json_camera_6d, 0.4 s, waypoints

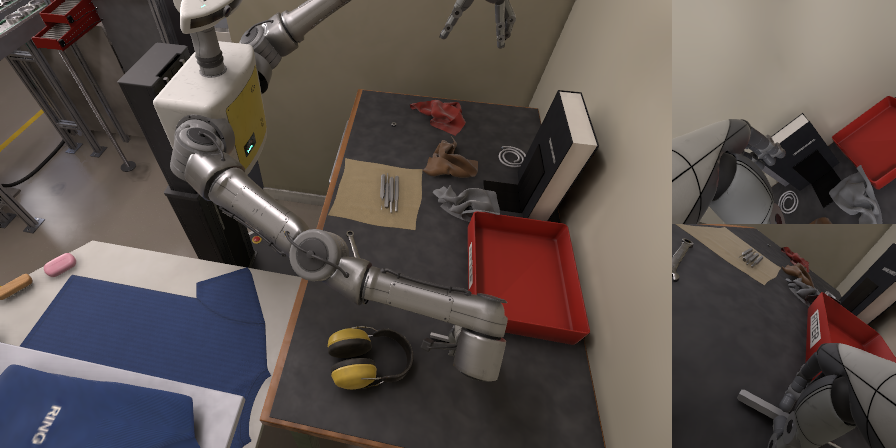R 277 274 907, 1 63 78, 36 -73 58, 0, tips 18 40 122, 19 63 124, 7 48 72, -11 45 64. L 299 -409 847, 1 62 79, -98 -16 14, 104, tips 9 10 133, 25 -112 135, 7 -113 135, -11 -113 131. Base. Camera 1820, -1 -62 -78
{"right": {"position": [0.277, 0.274, 0.907], "rotation": [-0.933, -0.276, 0.231, 0.360, -0.729, 0.582], "gripper": 0.000, "thumb": [0.018, 0.040, 0.122], "index": [0.019, 0.063, 0.124], "middle": [0.007, 0.048, 0.072], "ring": [-0.011, 0.045, 0.064]}, "left": {"position": [0.299, -0.409, 0.847], "rotation": [-0.209, 0.769, -0.605, -0.978, -0.160, 0.135], "gripper": 0.104, "thumb": [0.009, 0.010, 0.133], "index": [0.025, -0.112, 0.135], "middle": [0.007, -0.113, 0.135], "ring": [-0.011, -0.113, 0.131]}, "base": [0.000, 0.000, 0.000]}

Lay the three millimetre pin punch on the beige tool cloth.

{"right": {"position": [0.276, 0.264, 0.896], "rotation": [-0.930, -0.282, 0.237, 0.368, -0.727, 0.579], "gripper": 0.000, "thumb": [0.018, 0.049, 0.119], "index": [0.020, 0.055, 0.121], "middle": [0.007, 0.049, 0.069], "ring": [-0.011, 0.047, 0.061]}, "left": {"position": [0.300, -0.410, 0.849], "rotation": [-0.209, 0.767, -0.606, -0.978, -0.159, 0.136], "gripper": 0.104, "thumb": [0.009, 0.010, 0.133], "index": [0.025, -0.112, 0.135], "middle": [0.006, -0.113, 0.135], "ring": [-0.011, -0.113, 0.131]}, "base": [0.000, 0.000, 0.000]}
